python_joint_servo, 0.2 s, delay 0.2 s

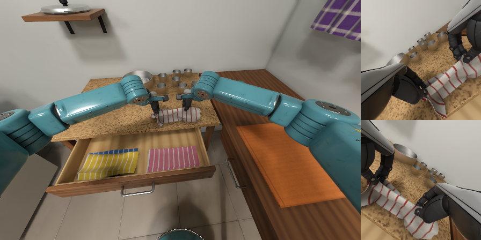R joints 90 20 -82 81 49 -63 63, 648 -26 848, -1 16 -99, 99 13 1, 0, tips 16 45 122, 22 55 125, 3 51 123. L joints 86 31 -78 95 42 -75 75, 630 111 848, 3 -13 -99, -99 -13 -1, 0, tips 17 -43 122, 20 -57 125, 3 -54 123. Torso joints 203. Base. Head 0 47. Camera 194 0 1255, 68 0 -73, 0 -100 0
right.servo_j([1.564, 0.341, -1.429, 1.420, 0.862, -1.108, 1.096])
right.gripper.move(0.000)
right.move_thumb(0.016, 0.045, 0.122)
right.move_index(0.022, 0.055, 0.125)
right.move_middle(0.003, 0.051, 0.123)
left.servo_j([1.500, 0.537, -1.363, 1.653, 0.738, -1.306, 1.313])
left.gripper.move(0.000)
left.move_thumb(0.017, -0.043, 0.122)
left.move_index(0.020, -0.057, 0.125)
left.move_middle(0.003, -0.054, 0.123)
torso.move(0.203)
base.move(0.000, 0.000, 0.000)
head.move(0.000, 0.819)

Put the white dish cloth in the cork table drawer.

right.servo_j([1.567, 0.329, -1.425, 1.388, 0.871, -1.099, 1.076])
right.move_thumb(0.019, 0.070, 0.108)
right.move_index(0.019, 0.033, 0.114)
right.move_middle(0.004, 0.044, 0.119)
left.servo_j([1.504, 0.529, -1.359, 1.624, 0.745, -1.295, 1.295])
left.move_thumb(0.020, -0.067, 0.109)
left.move_index(0.020, -0.036, 0.115)
left.move_middle(0.004, -0.047, 0.120)
head.move(0.000, 0.822)
